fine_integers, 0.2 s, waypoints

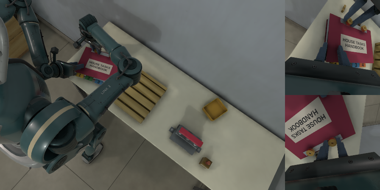R 453 30 857, 1 0 -100, -3 100 0, 24. L 335 52 847, 72 -7 -69, 18 -94 28, 31. Base. Camera 98 -436 1755, 31 14 -94, 57 -82 6
45264,2976,85684,-422,31288,30,2419,33499,5229,84703,26949,4156,11225,3052,0,0,0

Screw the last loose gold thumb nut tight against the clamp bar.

45260,3049,85633,13154,28501,126,1820,33591,5267,84335,27216,4045,11037,3000,-5,-8,0
